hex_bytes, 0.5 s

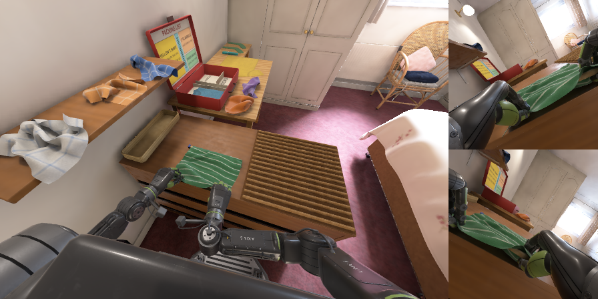R -32 603 280, -1 81 59, 25 -57 78, 0, tips 16 45 122, 21 57 125, 4 57 124, -12 53 121, -27 56 109. L -195 597 335, 36 80 47, -26 57 -78, 0, tips 14 -41 125, 21 -51 126, 4 -50 125, -13 -47 122, -27 -49 109. Base. Head 12 50. Camera 1314, 0 77 64, 100 0 0

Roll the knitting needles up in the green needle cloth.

7EA8D1878A0281186EFFF8008008008008008007FE7F48078008008007F47F48007EA70E8515E3808797FFF7FE80E80D800800800800800800800800800800800800800800800800800
